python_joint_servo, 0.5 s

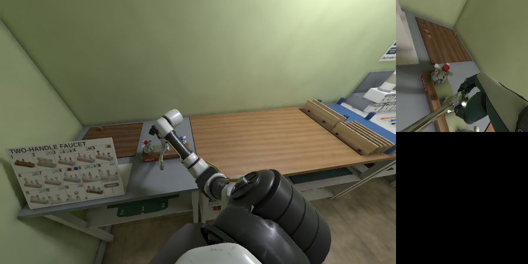R joints 26 18 96 16 -84 3, 556 -333 141, 0 1 -100, 100 -3 0, 28, tips 14 25 124, 24 68 125, 6 68 125, -10 42 56, -22 42 51. Torso joints 440. Base. Head -48 42. Camera 48 -67 689, 50 -55 -67, -74 -67 0
arm.servo_j([0.455, 0.305, 1.670, 0.284, -1.471, 0.060])
arm.gripper.move(0.028)
arm.move_thumb(0.014, 0.025, 0.124)
arm.move_index(0.024, 0.068, 0.125)
arm.move_middle(0.006, 0.068, 0.125)
arm.move_ring(-0.010, 0.042, 0.056)
arm.move_little(-0.022, 0.042, 0.051)
torso.move(0.440)
base.move(0.000, 0.000, 0.000)
head.move(-0.837, 0.733)

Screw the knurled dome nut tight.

arm.servo_j([0.516, 0.098, 1.548, -0.310, -1.547, 0.611])
arm.gripper.move(0.013)
arm.move_thumb(0.019, 0.061, 0.110)
arm.move_index(0.022, 0.052, 0.120)
arm.move_middle(0.006, 0.051, 0.117)
arm.move_little(-0.021, 0.041, 0.052)
head.move(-0.835, 0.733)
